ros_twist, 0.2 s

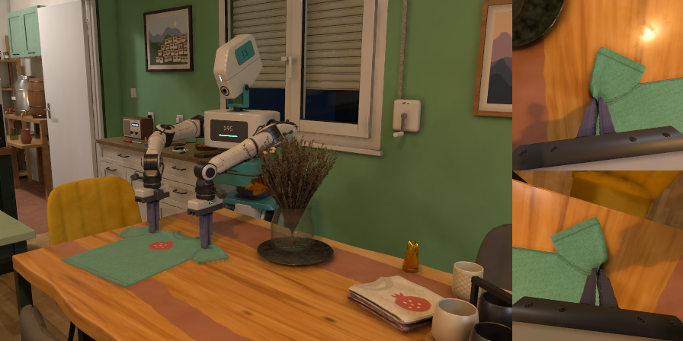R 601 -25 774, 1 0 -100, -100 8 -1, 7. L 621 242 774, 1 0 -100, 100 -7 1, 7. Base. Camera 1809 1197 1342, -83 -52 -20, -53 85 0

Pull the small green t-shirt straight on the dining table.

right_twist: {linear: {x: -0.002, y: -0.011, z: 0.035}, angular: {x: 0.00, y: 0.00, z: 0.00}}
right_gripper: {position: 0.008}
left_twist: {linear: {x: -0.008, y: -0.007, z: 0.035}, angular: {x: 0.00, y: 0.00, z: 0.00}}
left_gripper: {position: 0.008}
cmd_vel: {linear: {x: 0.000, y: 0.000}, angular: {z: 0.00}}
